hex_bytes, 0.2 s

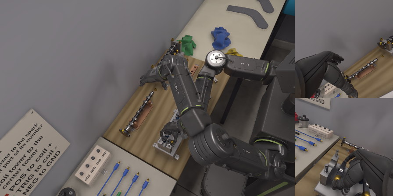R 0 996 411, -21 92 -34, -85 1 53, 40, tips 15 3 105, 12 72 105, 6 38 53, -8 35 47, -19 35 43. L -41 734 553, 0 100 0, 89 0 -46, 81, tips 13 10 103, 18 -89 104, 3 -90 105, -11 -90 102, -24 -88 86. Base. Camera 1108, -8 83 55, 99 10 0

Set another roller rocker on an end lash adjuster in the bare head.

7F07FC82E800800800B257F28008018008008008008008008018117FD800800800800800800800800800000800800800800800800800800800800800800800800800800800800
